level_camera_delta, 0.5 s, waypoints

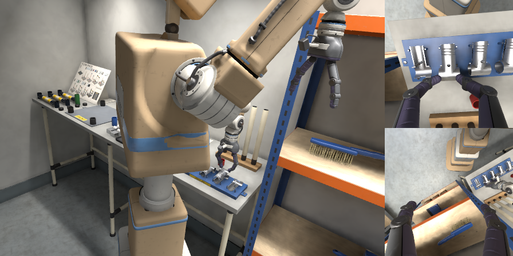R 338 138 640, 0 100 0, -34 0 94, 126, tips 0 -74 146, 0 74 147. L 218 593 973, 0 100 0, -78 0 62, 28, tips 0 22 146, 0 -23 146. Base. Camera 670, 4 39 92, 99 -10 0

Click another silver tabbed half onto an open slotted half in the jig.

R500500500 L500504500500500500485t500485495i500522492
